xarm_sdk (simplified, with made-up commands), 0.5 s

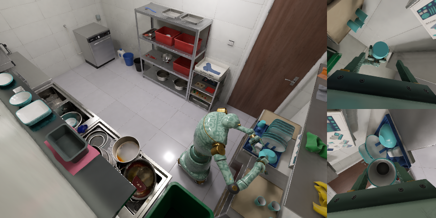R 531 -134 1043, 44 76 -48, -43 -29 -85, 70. L 510 -14 1021, 29 -94 17, 43 29 85, 88. Base. Camera -202 -1011 2499, -19 62 -76, 95 30 1
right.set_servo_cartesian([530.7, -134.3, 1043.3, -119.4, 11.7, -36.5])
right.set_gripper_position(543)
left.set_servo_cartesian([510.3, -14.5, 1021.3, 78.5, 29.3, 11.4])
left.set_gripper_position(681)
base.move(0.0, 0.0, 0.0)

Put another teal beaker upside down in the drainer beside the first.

right.set_servo_cartesian([530.7, -134.5, 1043.4, -119.4, 11.7, -36.5])
right.set_gripper_position(466)
left.set_servo_cartesian([513.2, -29.6, 1021.6, 78.5, 29.3, 11.4])
left.set_gripper_position(604)
